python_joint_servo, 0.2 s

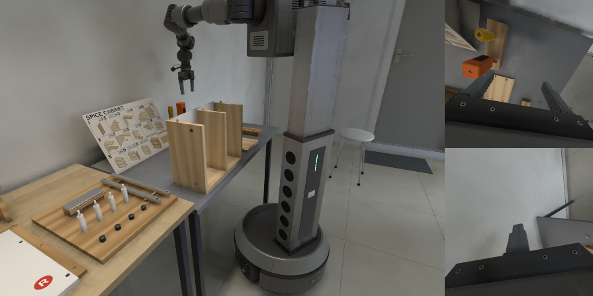R joints 102 68 -110 114 -28 -16 13, 625 -349 1227, 74 34 -57, -52 -24 -82, 0. L joints 91 22 -119 67 -63 11 -10, 620 271 1012, -1 0 -100, 54 -84 -1, 100. Torso joints 921. Base. Camera -790 856 1279, 79 -46 -40, -52 -86 -3
right.servo_j([1.785, 1.190, -1.911, 1.984, -0.481, -0.276, 0.218])
right.gripper.move(0.000)
left.servo_j([1.581, 0.393, -2.081, 1.177, -1.106, 0.199, -0.169])
left.gripper.move(0.100)
torso.move(0.921)
base.move(0.000, 0.000, 0.000)

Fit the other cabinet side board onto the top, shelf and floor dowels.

right.servo_j([1.784, 1.187, -1.911, 1.980, -0.480, -0.275, 0.219])
left.servo_j([1.571, 0.314, -2.043, 1.185, -1.128, 0.175, -0.097])
